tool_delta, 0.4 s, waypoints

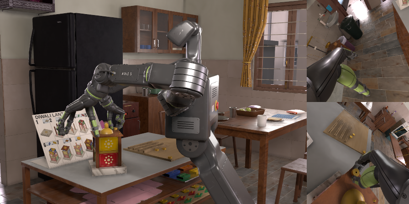R -196 364 1820, 0 100 1, 76 0 65, 17, tips 15 28 124, 24 60 125, 7 60 125, -10 43 56, -22 42 51. L -240 249 1151, 0 100 0, 95 1 -31, 96, tips 15 12 123, 21 -106 124, 4 -106 125, -13 -107 122, -28 -104 102. Base. Camera 574, 0 12 99, 100 -1 0

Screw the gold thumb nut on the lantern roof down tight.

R500500500500500438506t500496500i500504500m500505500r500500500l500500500 L500500500 B500500500
